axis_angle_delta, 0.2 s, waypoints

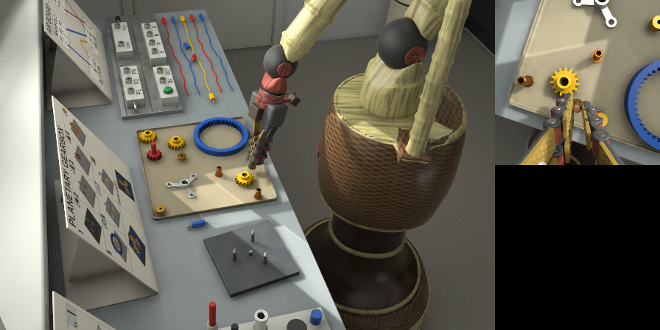R 373 198 53, 16 16 -97, 69 -72 0, 12. Base. Camera 265 1357 1085, 8 -73 -67, -99 -14 4

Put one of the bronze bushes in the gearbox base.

position: -0.1 1.8 3.6; rotation: -0.07 0.08 0.99 1.0; gripper: 0.0
base: 0.0 0.0 0.0
